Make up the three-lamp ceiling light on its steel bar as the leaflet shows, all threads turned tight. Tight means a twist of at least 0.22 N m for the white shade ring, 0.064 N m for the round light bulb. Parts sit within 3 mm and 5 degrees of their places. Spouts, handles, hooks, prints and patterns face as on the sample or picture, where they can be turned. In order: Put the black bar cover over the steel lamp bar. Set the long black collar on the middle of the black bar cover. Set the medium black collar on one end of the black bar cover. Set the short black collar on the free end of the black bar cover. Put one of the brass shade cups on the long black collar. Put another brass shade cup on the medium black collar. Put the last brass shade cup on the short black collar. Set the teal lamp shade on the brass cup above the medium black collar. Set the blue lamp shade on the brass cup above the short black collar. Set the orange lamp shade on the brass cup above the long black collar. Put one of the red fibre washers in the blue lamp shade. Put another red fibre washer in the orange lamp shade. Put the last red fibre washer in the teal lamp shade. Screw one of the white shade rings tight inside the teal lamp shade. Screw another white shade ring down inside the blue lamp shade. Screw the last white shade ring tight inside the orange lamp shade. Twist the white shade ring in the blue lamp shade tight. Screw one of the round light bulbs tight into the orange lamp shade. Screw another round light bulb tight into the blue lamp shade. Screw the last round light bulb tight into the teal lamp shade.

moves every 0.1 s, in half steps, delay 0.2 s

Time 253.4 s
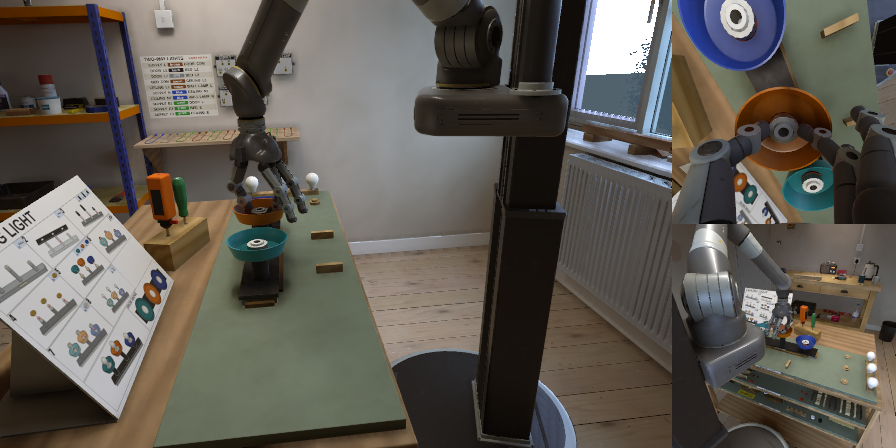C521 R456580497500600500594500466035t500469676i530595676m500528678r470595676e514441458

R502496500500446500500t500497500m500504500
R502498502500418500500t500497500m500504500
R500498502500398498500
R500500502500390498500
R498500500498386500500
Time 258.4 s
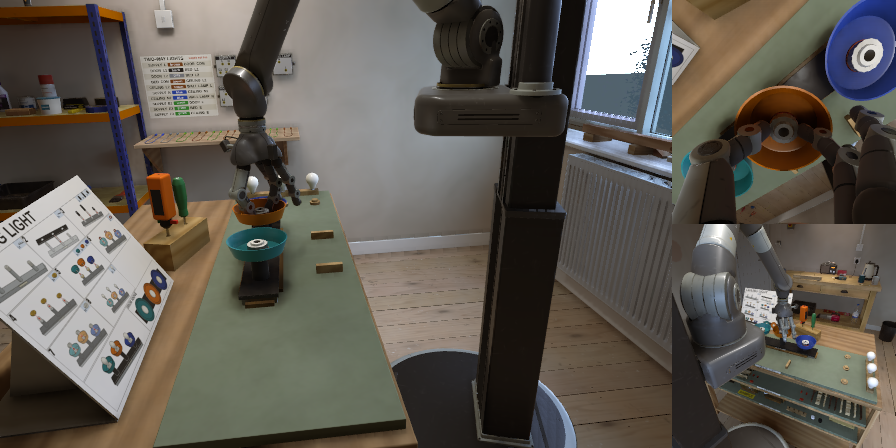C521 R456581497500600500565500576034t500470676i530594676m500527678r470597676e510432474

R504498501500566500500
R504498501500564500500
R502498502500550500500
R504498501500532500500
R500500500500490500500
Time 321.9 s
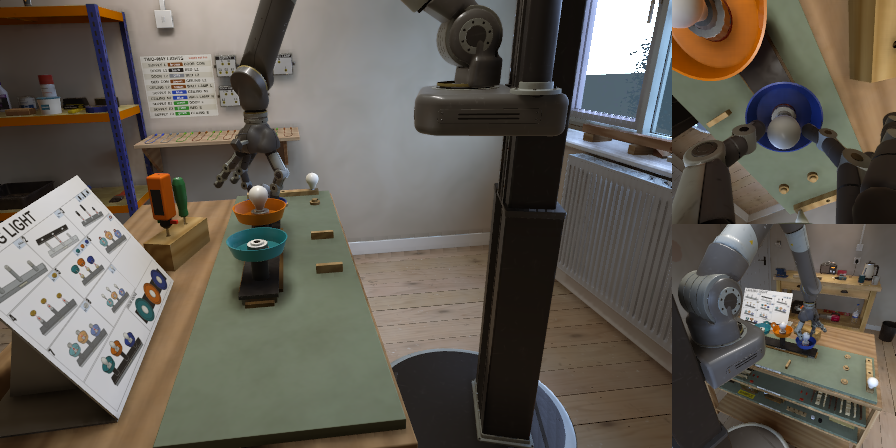C521 R452581534500600501404500528049t500462676i530624657m500535678r470623659e503428519

R500500500500394500500
R500500500500406500500
R500500500500424500500
R500500500500456500500
hold
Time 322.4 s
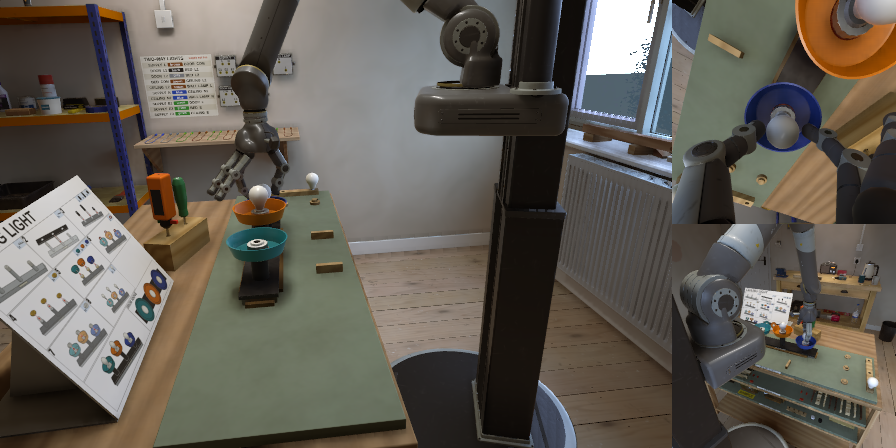C521 R452581534500600500420500441049t500462676i530624657m500535678r470625657e505428529

hold
Rt500505500m500495500
R502500500500506500500t500506500
R502500500500512500500m500495500
R500500500500522500500t500502499m500498499
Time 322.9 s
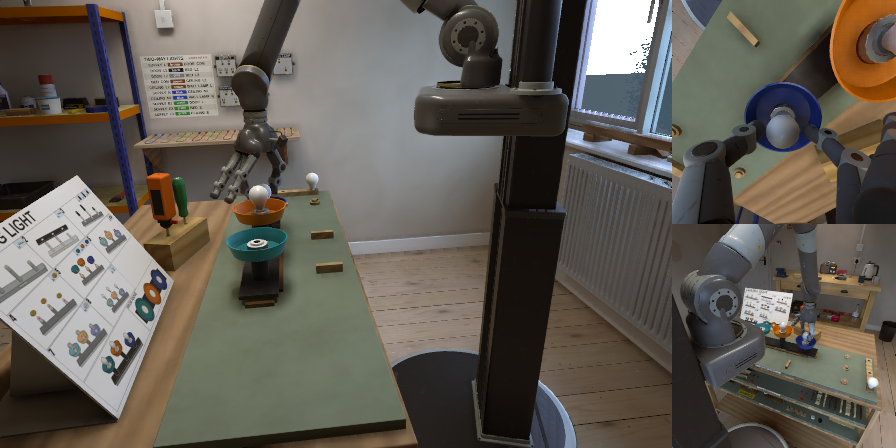C521 R452581534500600500433500426048t500463676i530624657m500534678r470625657e505428531

R498500500500560500500t500504498i500497503m500493498r500497503e494500471
R498500500500598500500t500508497i500493506m500488496r500493506
R500498500500612500500t500509497m500486496r500493506
R500498500500614500500t500510498i500492506r500492506
R500498500500614500500i500492506r500492506
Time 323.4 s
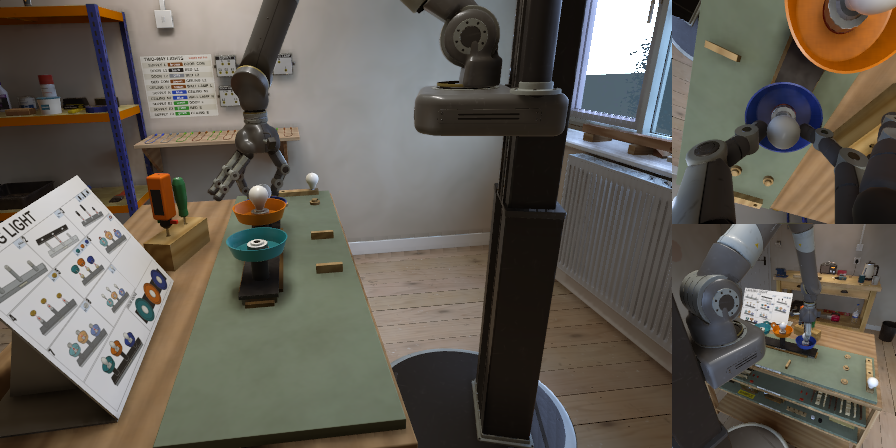C521 R452581534500600500407500464039t500467675i530622659m500529677r470622659e504428525

R500498500500616500500i500492506r500492506
R500498500500616500500i500492505r500492505
R502498500500614500500i500492505r500492505
R502498500500614500500i500492505r500492505
R502498500502614500500i500492505r500492505
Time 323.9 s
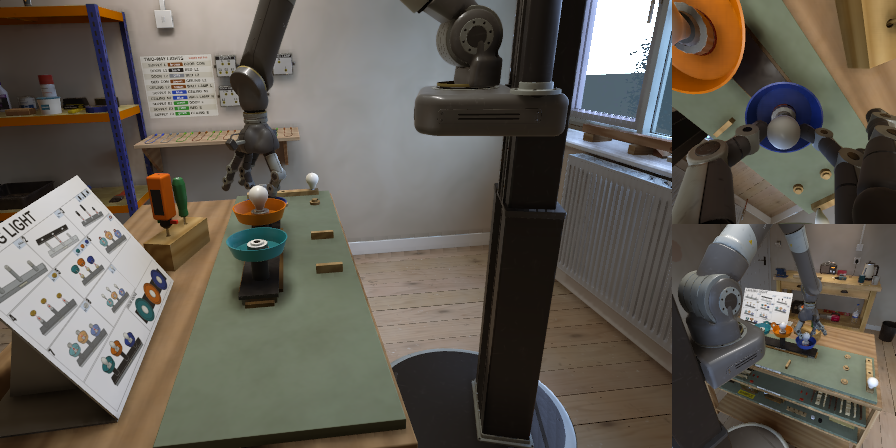C521 R452581534500600500428500569039t500467676i530610669m500529677r470610668e502429513

R502498500502614500500
R502498500500614500500
R502498500500616500500
R502498500500616500500
R502498500502614500500
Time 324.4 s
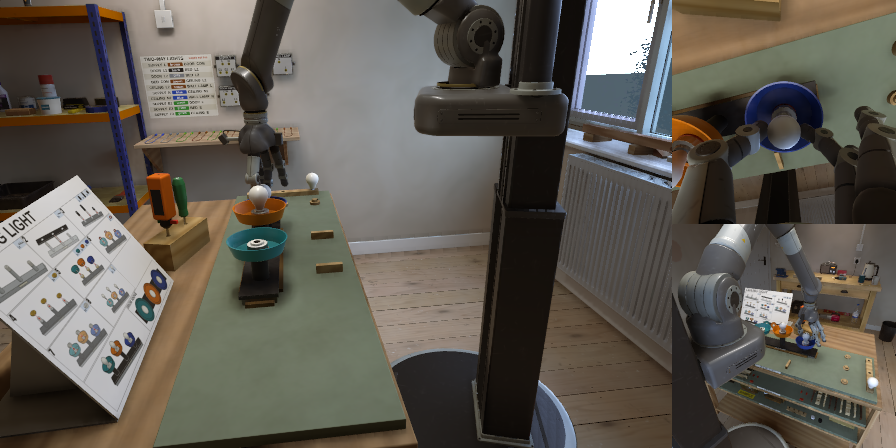C521 R452581534500600500530500595038t500468676i530600675m500529678r470600675e500433499

R502500500502612500500
R502498500500604500500
R502498498500588500500
R502498498500552500500
hold
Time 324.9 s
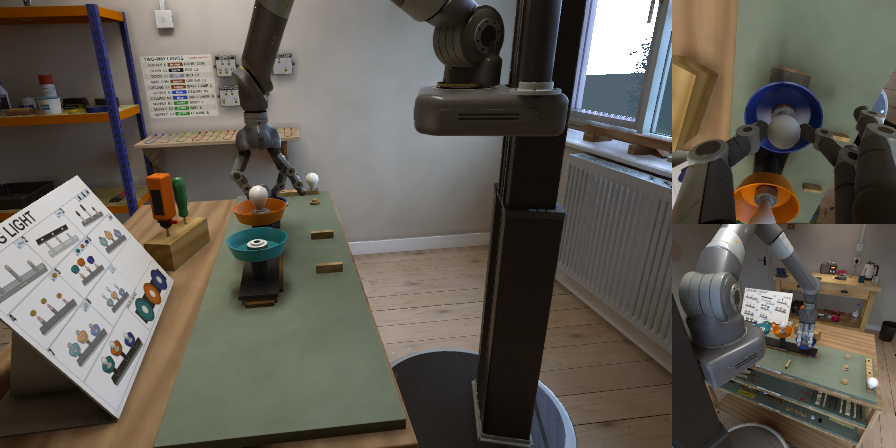C521 R452581534500600500598500518039t500467676i530599675m500529678r470600675e498441483

R502498500500502500500
hold
hold
R502498498500496500500t500507498m500490497
R502498498500494500500t500502499m500497499
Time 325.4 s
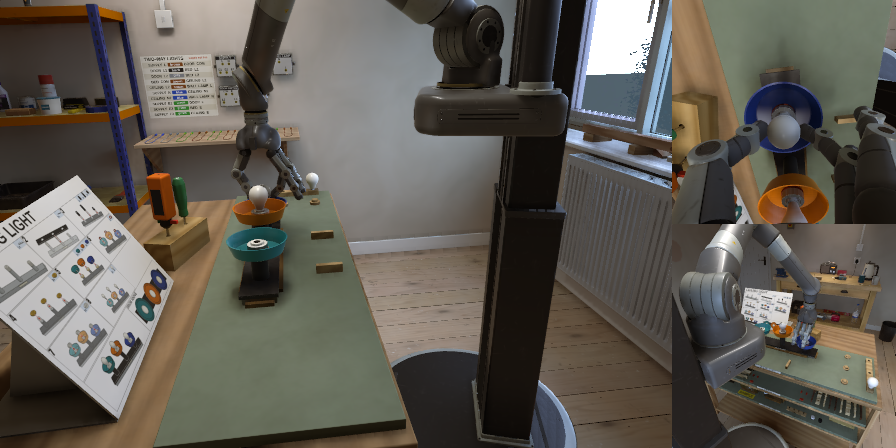C521 R452581534500600500600500494038t500467676i530599675m500529678r470600675e498443480

R502498500500492500500t500499500m500501500
R500498500500486500500t500498500m500502500
R500498500500464500500t500497500m500503500
R500500500500440500500t500497500m500503500
R502500502500416500500m500503500
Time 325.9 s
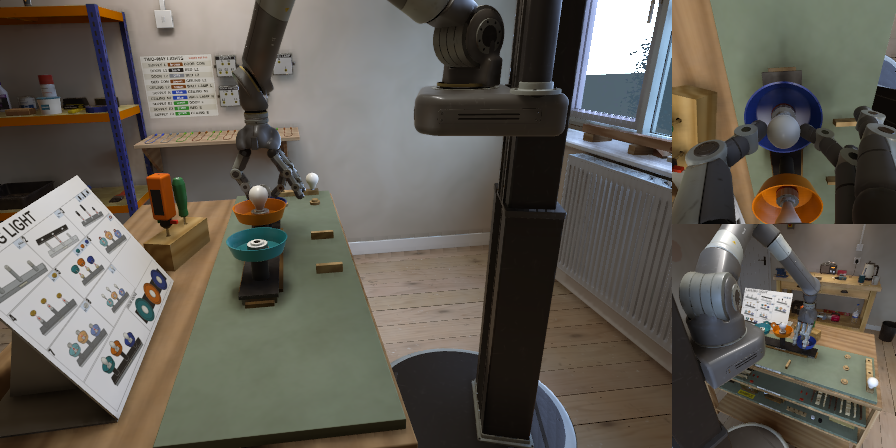C521 R452581534500600500600500504043t500465676i530599675m500531678r470600675e498443481

R500498502500398500500i500510494r500510494
R500498502500390500500i500518489m500502500r500514491
R498500500500390500500i500519487r500515490
R498500500500390500500r500514490
R500500500500390500500i500509493r500512491
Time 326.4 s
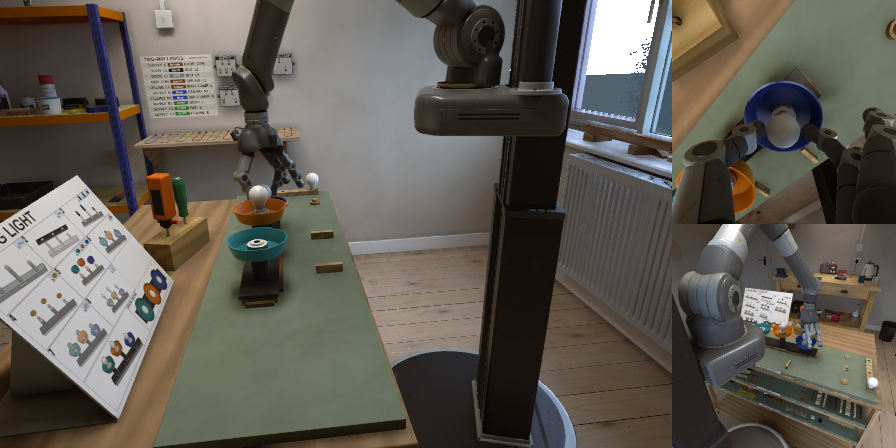C521 R452581534500600500550500587049t500463676i530615665m500535678r470612667e499434495

R500500500500390500500i500506495r500508493
R500498500500392500500i500504496
R500498500500392500500i500502498r500503497
R500500500500390498500i500501499r500505496
R500500500500390498500i500504496
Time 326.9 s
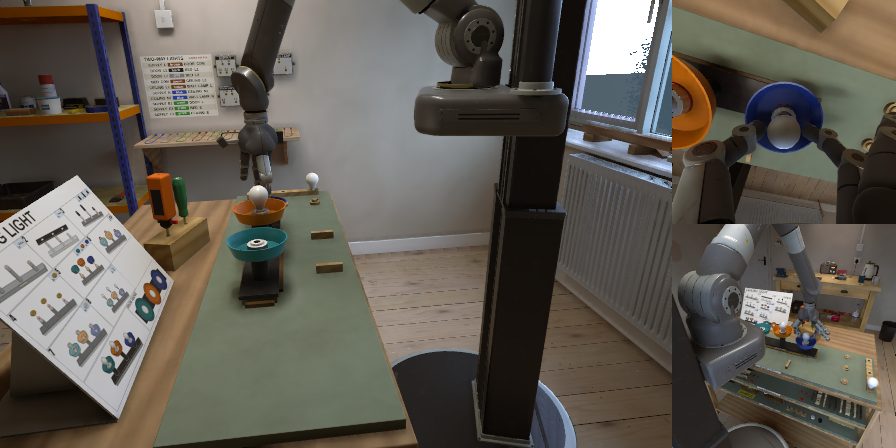C521 R452581534500600500458500591049t500463676i530623659m500535678r470621661e501431507

R500500500500392500500r500503497
R500500500498392500500
R500500500500392500500i500504496
R500500500500392500500
R502500498500394498500e507500535
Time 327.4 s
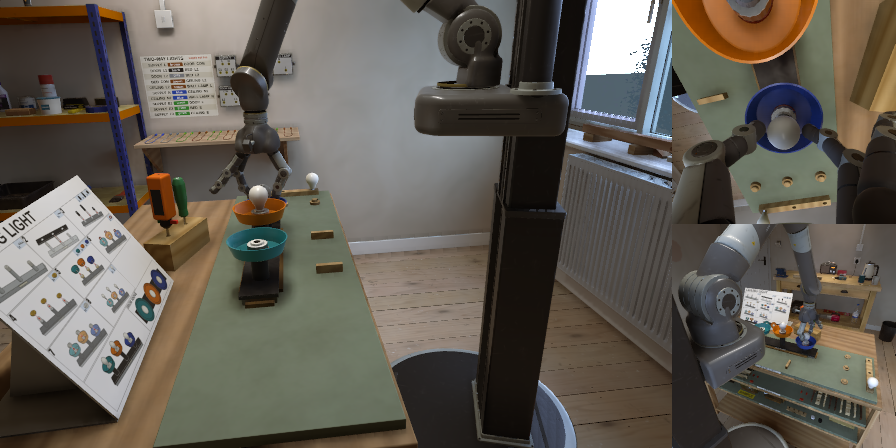C521 R452581534500600500400500506049t500463676i530622660m500535678r470625657e503429520

R500498500500406500500
R500498500500424500500
R500500500500456500500
R500502500500486500500
hold
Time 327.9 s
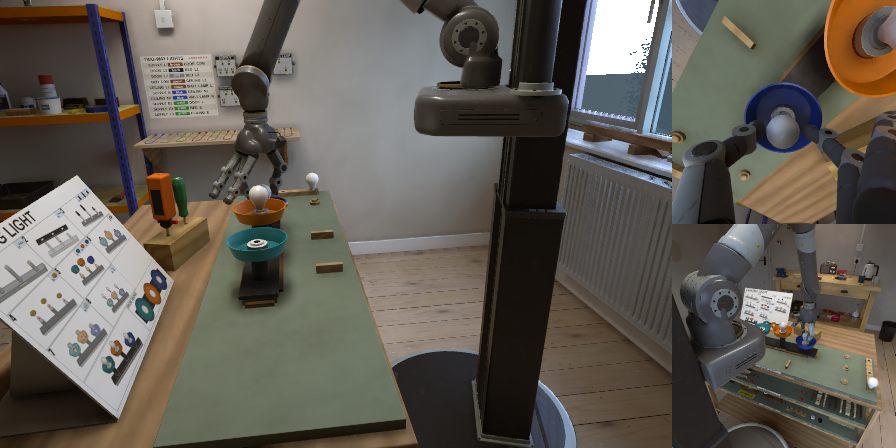C521 R452581534500600500431500428049t500463676i530622660m500535678r470625657e505428530

hold
R500498502500504500500t500504500i500503497m500496500
R500498500500506500500t500505500
R500500500500510500500t500505500m500496500
R500500500500522500500t500501500m500496500
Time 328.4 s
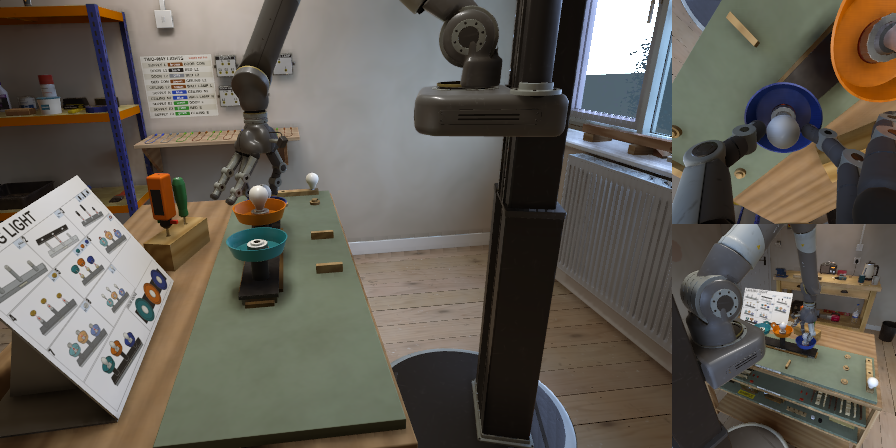C521 R452581534500600500432500427046t500464676i530621660m500533678r470625657e505429530

R500500498500560500500t500501500m500499500
R500500498500598500500t500505499i500502498m500493499r500497503
R500500500500612500500t500510497i500498501m500487496r500493506
R500500500500614500500t500512496i500494504m500485495r500493506
R500500500500616500500t500511497i500494505r500492506
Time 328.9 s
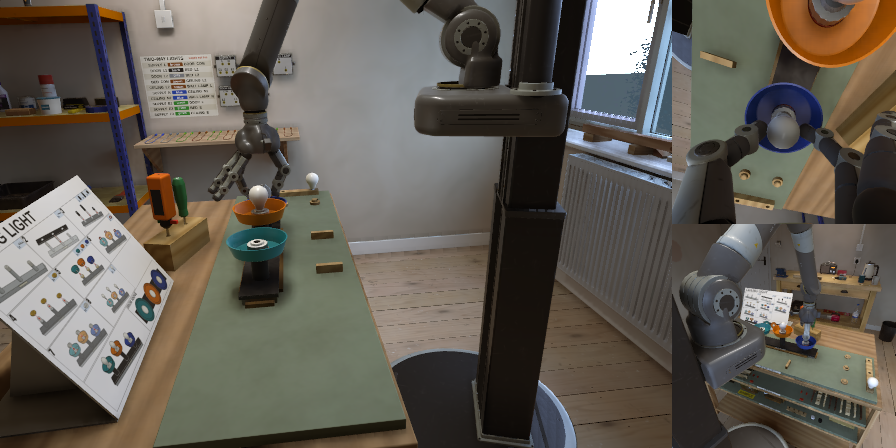C521 R452581534500600500403500475040t500466676i530620661m500530678r470624658e504428525

R500500502500614500500t500512497i500496503m500484496r500492506
R500498502500614500500i500498501r500492506
R500498500500616500500i500498501r500492505
R502500500500616500500r500492505
R502500500502614500500r500492505e493514440
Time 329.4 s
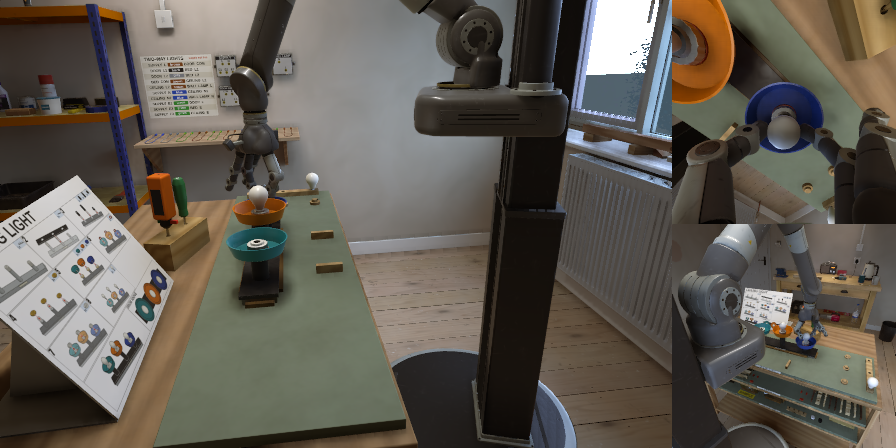C521 R452581534500600500435501576038t500467675i530607671m500529678r470611668e501430513

R502500500502614500500m500484495r500492505
R502500500500614500500
R502500500500614500500
R502500500500614500500
R502498500500606500500
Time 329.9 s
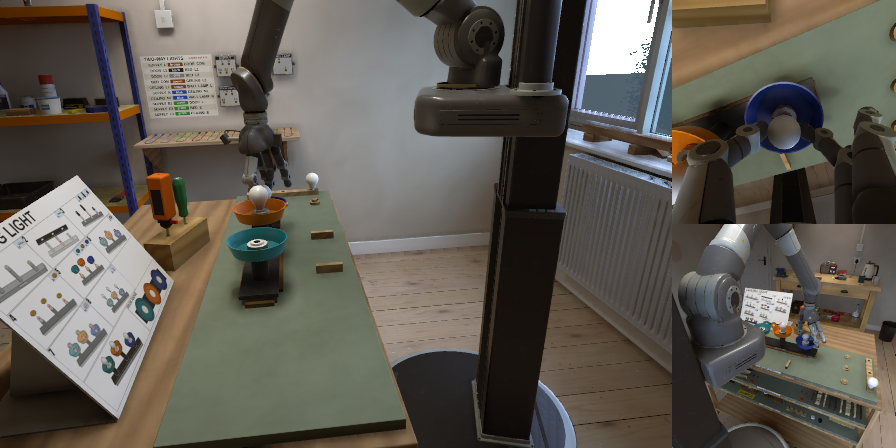C521 R452582534500600500541500591038t500468675i530603673m500529678r470600674e499434498

R502498500502598500500
R500498502502584500500
R500496502500570500500
R502496502500558500500
R500496502502546500500
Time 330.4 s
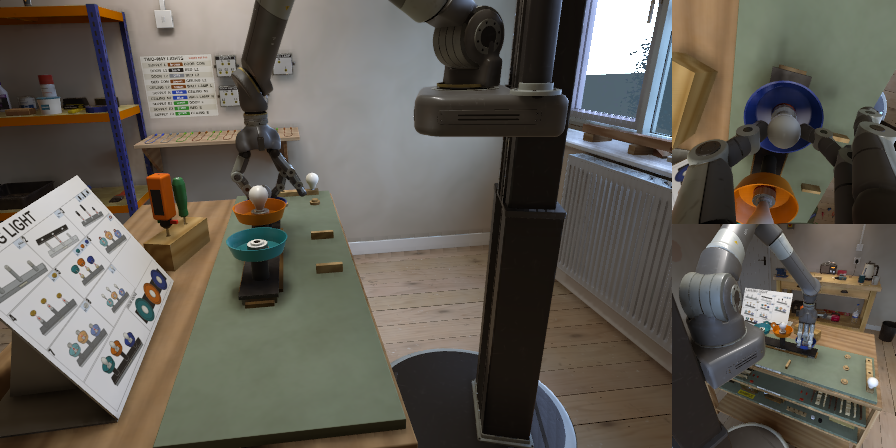C521 R452582534500600500597500522037t500468675i530603673m500529678r470600675e498441484

R501496504502526500500
R502496502
hold
hold
R502496502500504500500t500506499i500502499m500492498
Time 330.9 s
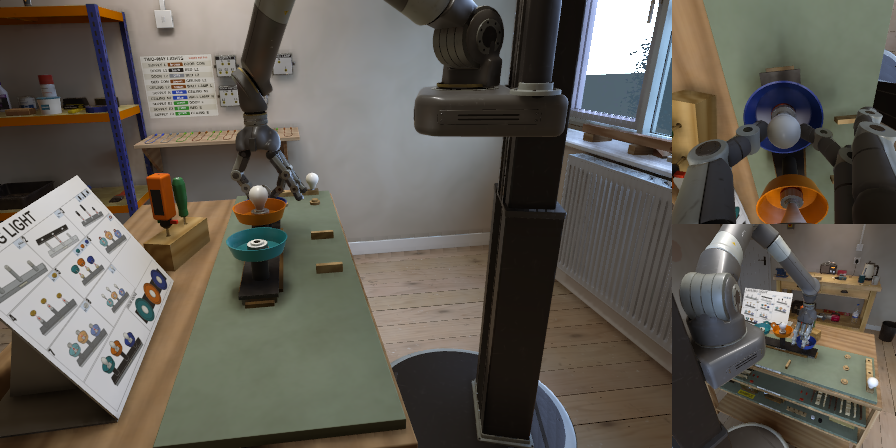C521 R452582534500600500600500495037t500468675i530603673m500528678r470600675e498444479

R502496502500506500500t500501500i500501500m500499500
R502496502500506500500t500499500m500501500
R502494502500506500500t500498500m500503500
R500492500t500497500i500499501m500504500
R500486500t500493500i500506496m500509500r500507496
R500476500t500482499i500513491m500516500r500514491
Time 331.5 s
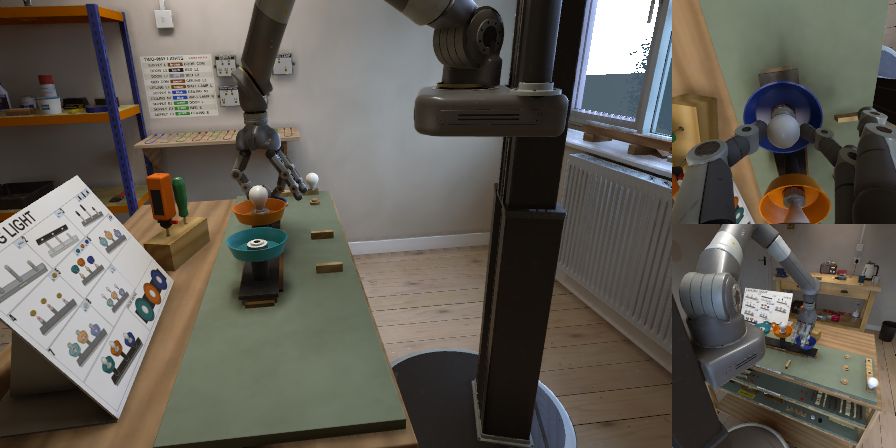C521 R452581534500600500600500490043t500465676i530604673m500531678r470600675e498444479

R502462502500498500500t500477500i500511492m500522500r500519487
R507448519500488500500t500483500i500511492r500516488
R513444545500472500500i500510492r500511491
R524474581498450500500i500508493r500507494
R533508612500432500500i500505495
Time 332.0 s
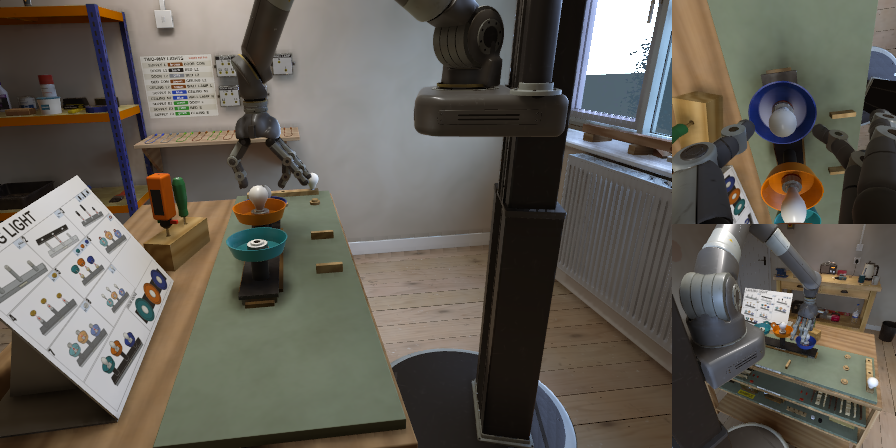C521 R453573536500600500600500494084t500445676i530616665m500553678r470617663e502438480

R537522626500426500500i500503497
R537520626500424500500i500505496r500501499
R539518624500422500500
R537520624500424500500
R537520624500424500500i500501499
